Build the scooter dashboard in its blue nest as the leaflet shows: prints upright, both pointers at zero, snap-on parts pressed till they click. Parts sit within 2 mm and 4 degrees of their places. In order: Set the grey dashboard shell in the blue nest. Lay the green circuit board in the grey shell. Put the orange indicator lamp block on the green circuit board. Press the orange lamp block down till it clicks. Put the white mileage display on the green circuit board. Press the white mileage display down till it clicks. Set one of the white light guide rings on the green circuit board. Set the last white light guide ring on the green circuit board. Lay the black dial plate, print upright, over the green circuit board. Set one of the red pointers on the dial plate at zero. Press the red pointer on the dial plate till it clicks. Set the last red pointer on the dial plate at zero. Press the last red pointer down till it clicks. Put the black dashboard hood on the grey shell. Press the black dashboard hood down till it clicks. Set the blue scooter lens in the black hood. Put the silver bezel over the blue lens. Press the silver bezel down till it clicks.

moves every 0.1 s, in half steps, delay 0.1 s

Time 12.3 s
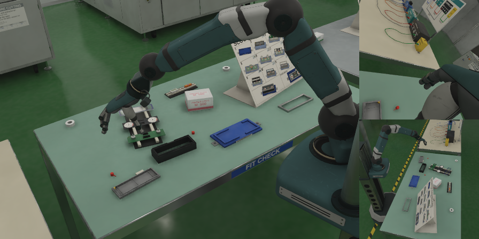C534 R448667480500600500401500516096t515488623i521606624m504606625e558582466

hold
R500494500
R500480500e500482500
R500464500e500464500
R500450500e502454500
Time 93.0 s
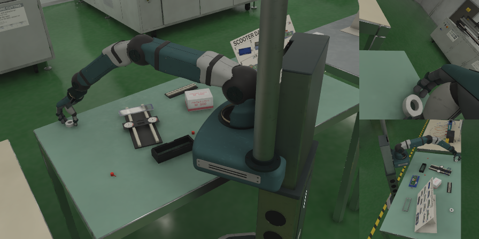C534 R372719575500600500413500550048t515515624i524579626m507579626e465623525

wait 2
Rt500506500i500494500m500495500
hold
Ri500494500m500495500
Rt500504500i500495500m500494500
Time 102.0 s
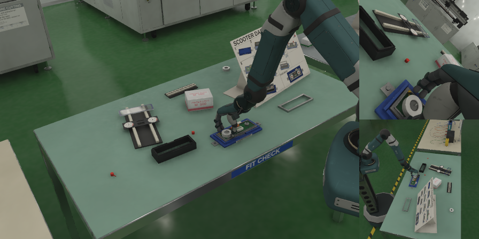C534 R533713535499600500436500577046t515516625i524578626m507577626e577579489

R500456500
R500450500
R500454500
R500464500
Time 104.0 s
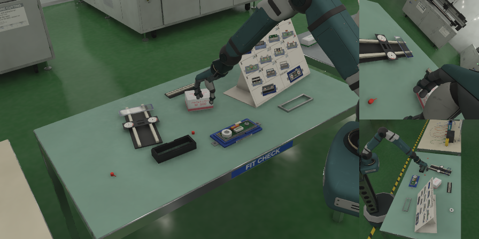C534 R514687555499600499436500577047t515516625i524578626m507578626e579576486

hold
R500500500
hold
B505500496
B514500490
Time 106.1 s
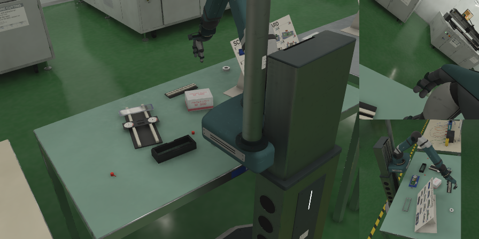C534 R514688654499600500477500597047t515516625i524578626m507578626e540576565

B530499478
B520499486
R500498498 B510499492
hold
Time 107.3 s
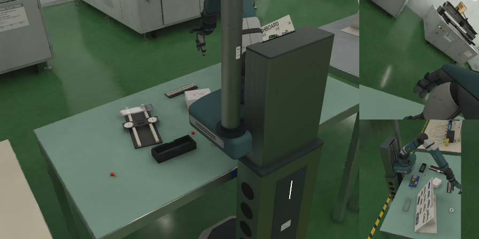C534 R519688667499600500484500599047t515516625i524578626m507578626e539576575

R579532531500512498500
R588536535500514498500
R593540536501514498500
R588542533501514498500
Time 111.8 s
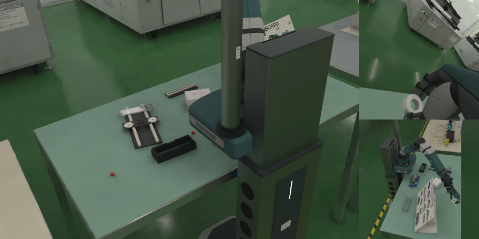C534 R549680681500600500502500600032t515522624i524570625m507570625e550579578

R500488500
hold
hold
hold
B498500502
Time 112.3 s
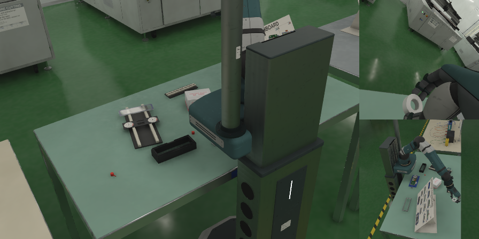C534 R549677681500600500502500600032t515522624i524570625m507570625e550578577

B493500508
B485500517
B476499526
R500498498 B467499535
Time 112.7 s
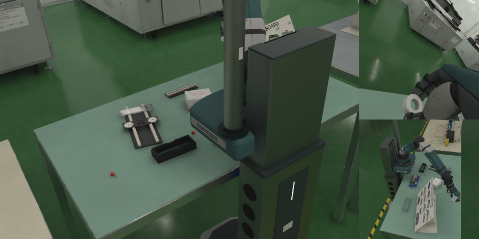C534 R546678678500600500500500600032t515522624i524570625m507570625e550578575

R498498499 B459499542
B453498549
R500498498 B447497558
B441497564
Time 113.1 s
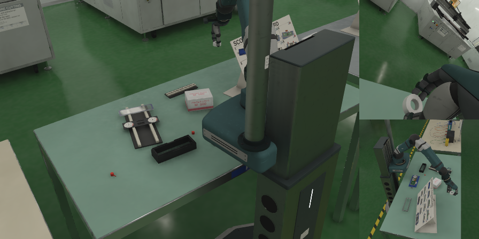C534 R534677663500600500488500599032t515522624i524570625m507570625e551578560

B436496568
R501498498500500500500 B432496574
B429495577
B427495579
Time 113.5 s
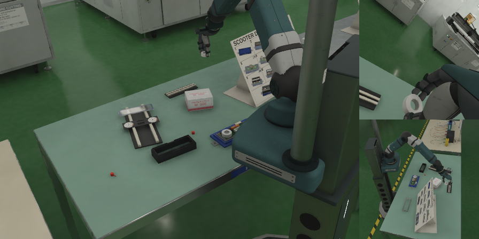C534 R517677630500600500466500594032t515522624i524570625m507570625e558578530

R500500500 B426494581
B426494580
B426494578
B428495575
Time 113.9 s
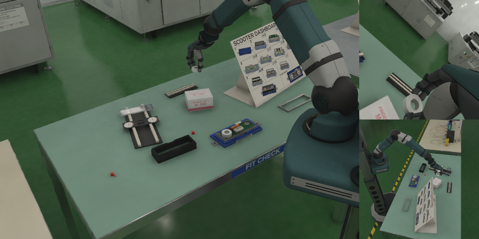C534 R507677592500600500444500583032t515522624i524570625m507570625e570578505

B432495572
B437496569
B441496564
R500500502 B446496557
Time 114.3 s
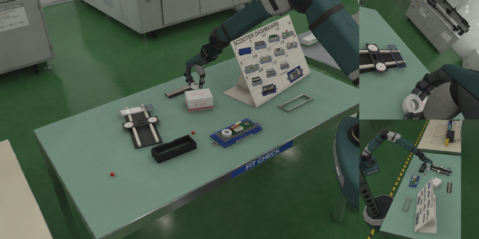C534 R507677558500600500428500570032t515522624i524570625m507570625e586578487

B453497550
B460498541
Rt499505500m500498499 B468498533
R499502502 B476499526
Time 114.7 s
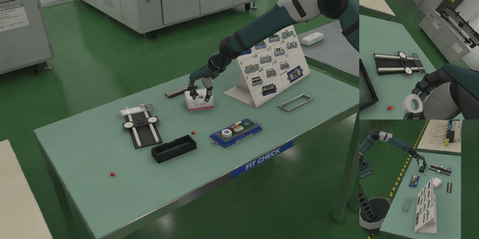C534 R511677535500600500419500559032t515522624i524570625m507570625e598578476

B484499516
R499502502 B492499508
Rt501504499i499498500
Rm500499500
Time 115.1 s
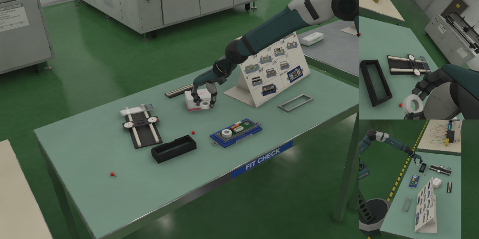C534 R514677529500600500417500556032t514522625i524569625m507570625e602578475

Rt501503499
Rt501504499
Ri500497499
hold
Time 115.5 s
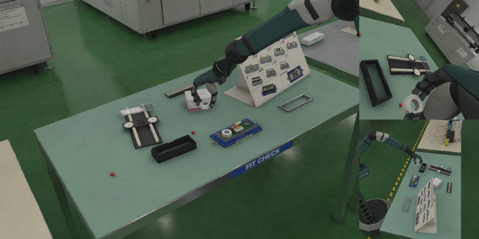C534 R513677529500600500417500556033t515522624i524570626m507570625e601578475

hold
hold
R518508508500502500500 B500500500
R537520518500506500500
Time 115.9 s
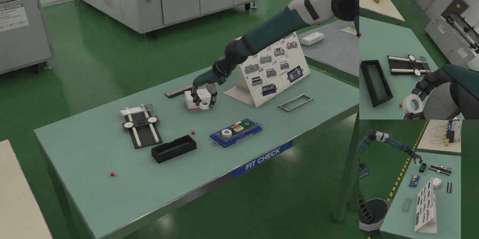C534 R513677529500600500417500556033t515522624i524570625m507570625e602578475

R558530529500510500500
R574536536500512500500
R583542540502514500500
R588546543502514500500
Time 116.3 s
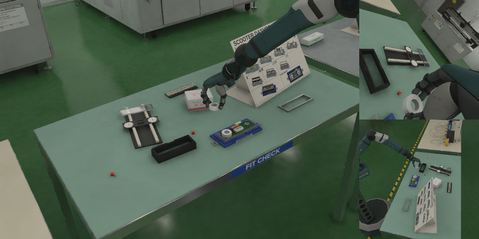C534 R524683534500600500420500561033t515522624i524570625m507570625e605577477

R591548546501516498500
R591548544500516498500
R583546540500514498500
R572546534502512500500
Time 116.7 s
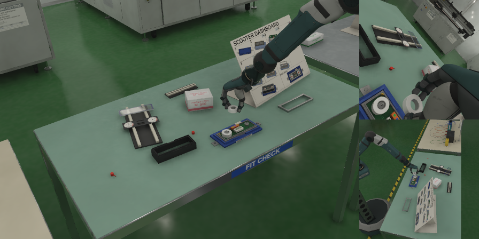C534 R544694544501600500428500570033t515522624i524570625m507570625e610577484

R553548526502510500500
R535548518
R519544510500504498500
R507534504
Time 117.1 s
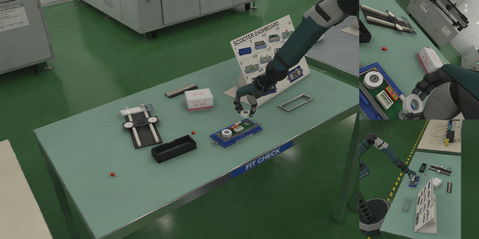C534 R553704548501600501433500574033t515522624i524570625m507570625e610581489

R502520501
hold
hold
hold
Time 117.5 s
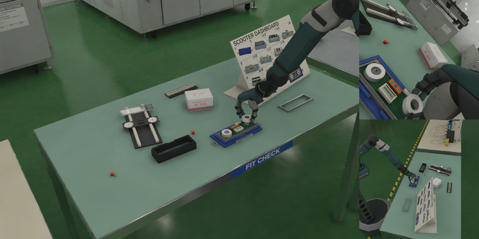C534 R554707548501600501433500574033t515522624i524570625m507570625e609583490

R500504502502498500500
R500512502503496497500
R500520502
R500524500502498500500
R500522500
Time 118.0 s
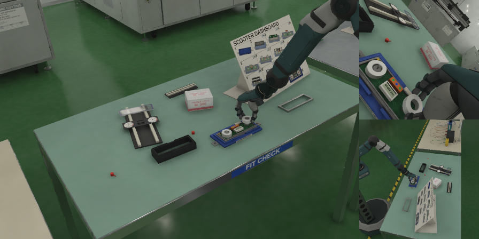C534 R554710549502600502432500573033t515522624i524570625m507570625e608585492

R500518500
R500510500
hold
hold
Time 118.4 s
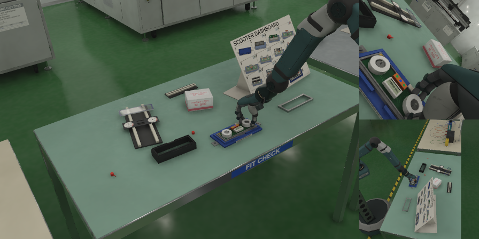C534 R554713549502600503431499573033t515522624i524570625m507570625e607587493

hold
hold
R500502498498500499500
hold
hold
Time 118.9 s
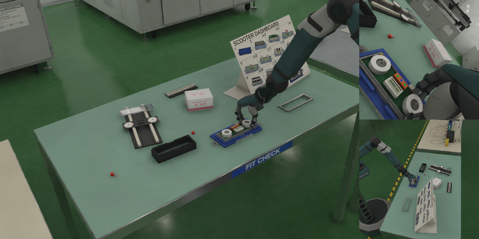C534 R554714549502600502431500573033t515522624i524569625m507570625e607587493

R500500500
hold
Rt500503500i500498500
Rt500501500i500499500m500499500
Rt500499500i500501500m500501500
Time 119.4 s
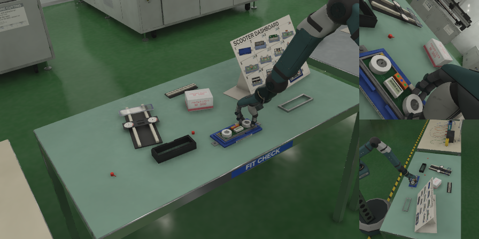C534 R554714549503600502431501573033t515521624i524569625m507570625e607587493

Rt500497500i500504500m500504500
Rt500495500i500506500m500506500
Ri500508500m500506500
Rt501498500i500508500
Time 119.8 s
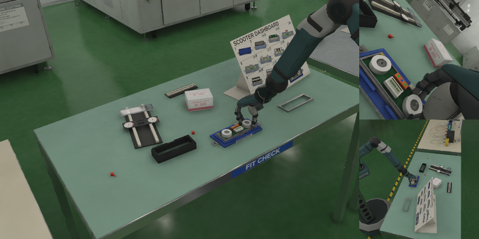C534 R554714548503600502431501573040t514518625i524571625m507574625e607587493

Ri499507500
R500498500i500501500
R500486500
R500470500i500498500
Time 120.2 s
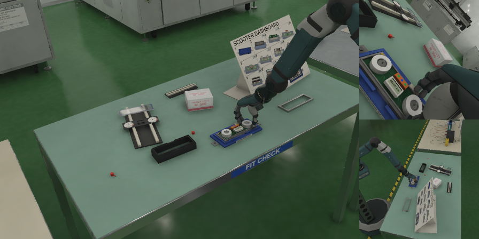C534 R554713549503600502431501573046t515517624i524579625m507577625e607587493

R500456500
R500448500
R500454500
R500464500
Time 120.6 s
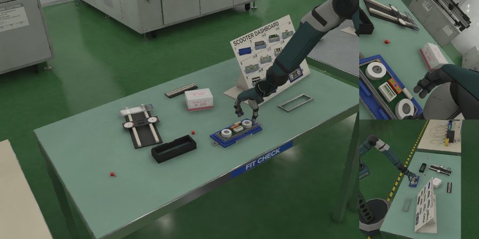C534 R554704549502600502431500573045t515517624i524577625m507577625e611580489

R500480500
hold
hold
hold
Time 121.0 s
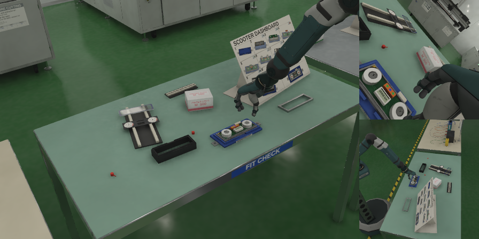C534 R554701549503600502431500573045t515517624i524577625m507577625e612579488

R520500508500504500500t500495500i500505500m500505500
R545500518500510500500
R568500529500514502500
R584500536500518502500
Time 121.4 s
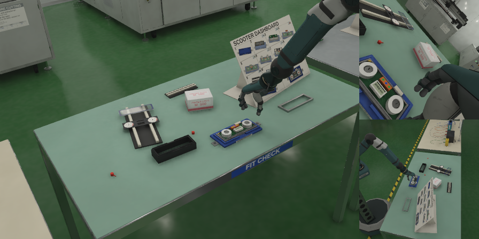C534 R562701552502600502436500577054t515513624i524582625m507582625e615578489

R597500539500522500500
R605500543500524500500t500499500
R607502545500524500500
R607502543500524500500
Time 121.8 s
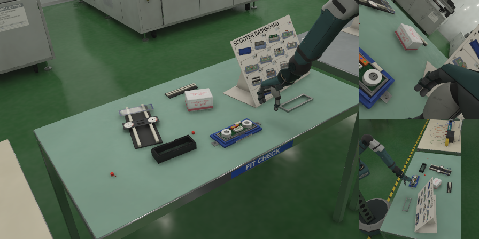C534 R582701560501600501449500586055t515512624i524582625m507582625e624576493

R600500540500522500500
R591500536500520500500
R578500533500518500500
R566500528500514500500
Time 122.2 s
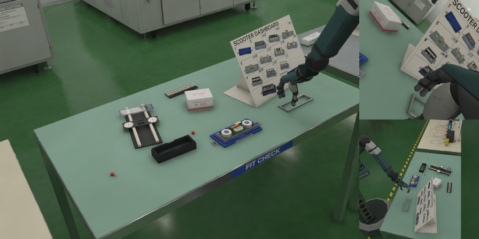C534 R600701567501600501463500593055t515511625i524582625m507582625e632575496

R553500523502510500500
R541500515502508500500
R523500509
hold
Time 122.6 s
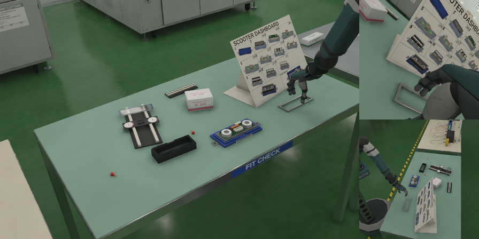C534 R608701571501600501468499595055t515511625i524582625m507582625e635575497

R502500501
hold
hold
B506500505
B516500513
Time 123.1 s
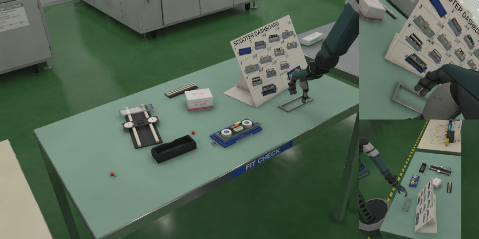C534 R609701571501600502468499595055t515511625i524582625m507582625e635575497

B528501524
B538501535
R498500499 B548502543
B556503548
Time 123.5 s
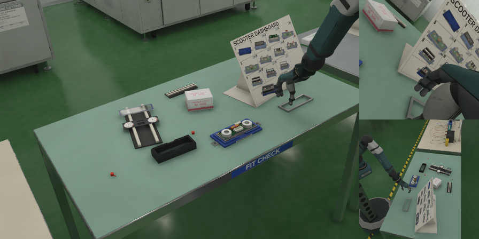C534 R587701566501600502461499592055t515511625i524582625m507582625e615575493

B563503553
B567503555
B569504558
B569504559
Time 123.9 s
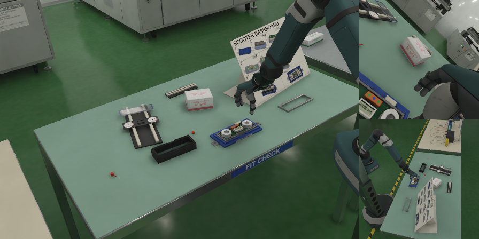C534 R542701550501600502448499585055t515511625i524582625m507582625e580575482

B567504555
B563503551
B556503546
B548502540
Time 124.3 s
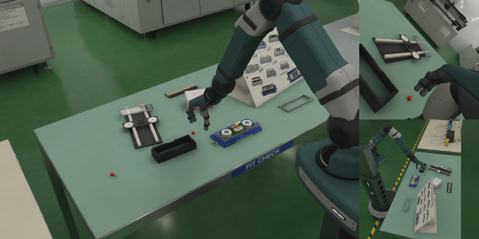C534 R503701529501600502436499577055t515511625i524582625m507582625e555575470

B539502532
B529501522
B517501513
R502498501 B507501504
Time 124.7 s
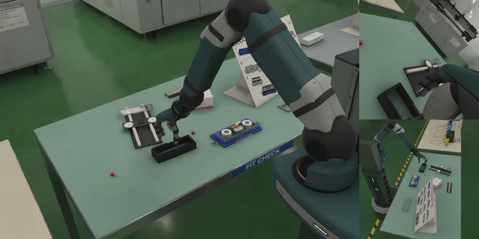C534 R477701511501600502428499570055t515511625i524582625m507582625e534575457

B508501499
B518500496
R495502497 B532500493
B543500491
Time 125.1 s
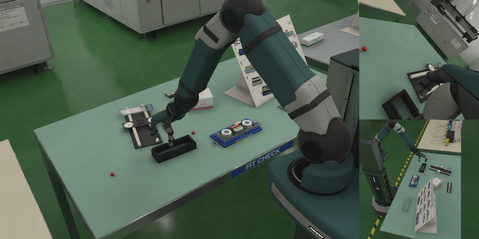C534 R472701509500600502428499570055t515511625i524582625m507582625e528575454

B552500489
B558500486
B564499485
B568499485
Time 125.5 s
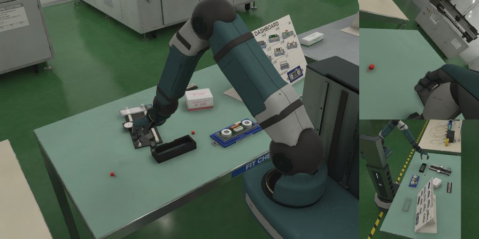C534 R457701503500600502430499571055t515511625i524582625m507582625e513575448

B569499486
B568499487
B565499487
B559499489
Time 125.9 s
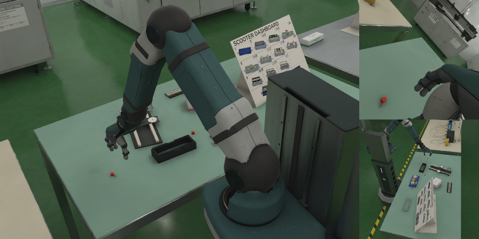C534 R435701496501600502433499574055t515511625i524582625m507582625e489575439

B552500491
B543500493
B532500493
B520500494
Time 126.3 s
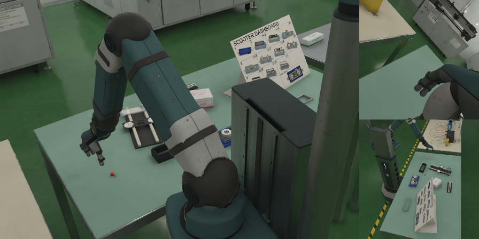C534 R416701490501600502435499576055t515511625i524582625m507582625e467575431

hold
hold
hold
hold
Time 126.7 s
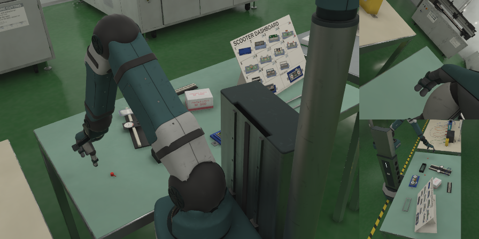C534 R414701490501600502436499577055t515511625i524582625m507582625e465575431

hold
hold
hold
R508500519500504500500
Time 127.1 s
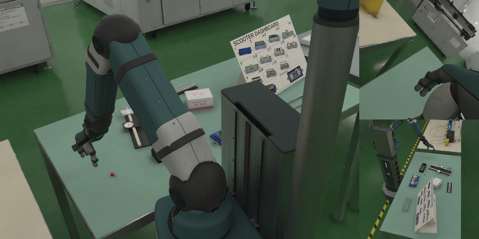C534 R414701490501600502436499577055t515511625i524582625m507582625e465575431

R518500541500508500500
R529498563500512500500
R539498577500516500500
R543498588500518500500
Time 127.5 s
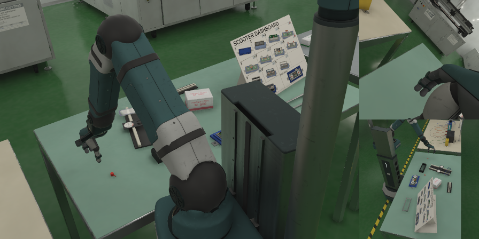C534 R418701499501600502441499581055t515511625i524582625m507582625e468578435

R547498596500518500500
R550498597502516500500
R550496599502516501500
R548496600502516501500
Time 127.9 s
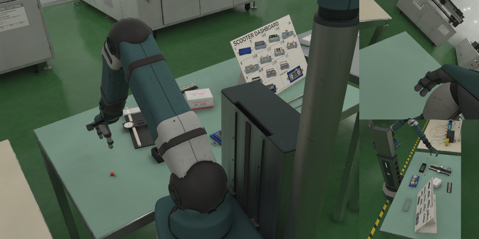C534 R427700519501600502451499587055t515511625i524582625m507582625e472583444

R548498600500516500500
R550498597500514500500
R550498597502514501500
R550498597502514501500
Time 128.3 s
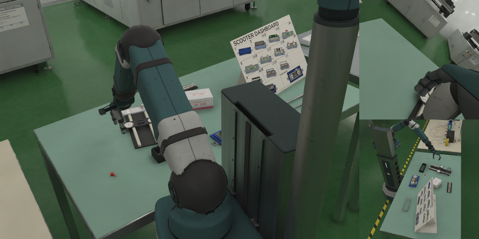C534 R436700539501600501461499592055t515511625i524582625m507582625e476591452

R547500594502512500500
R543504586502510500500
R538510575502510500500
R530520557
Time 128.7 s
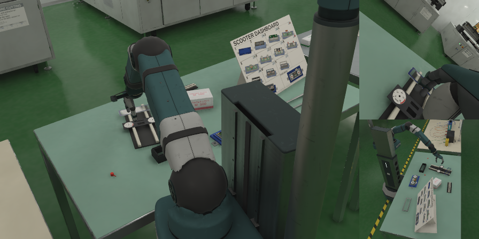C534 R444700556501600501468499595055t515511625i524582625m507582625e479600458

R519530539502504501500
R511534520
R504532507
R500518500
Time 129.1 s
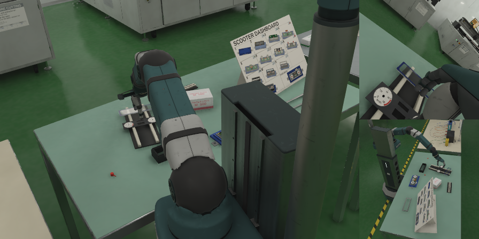C534 R449706565500600502472498596055t515511625i524582625m507582625e480612463

R500508498500500500500
hold
hold
R500512498
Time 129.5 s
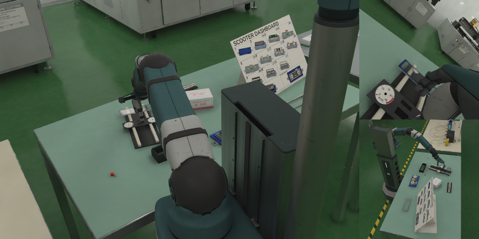C534 R449708565500600502472498596055t515511625i524582625m507582625e480612463

R499524496
R499532496
R500530498
R500526498
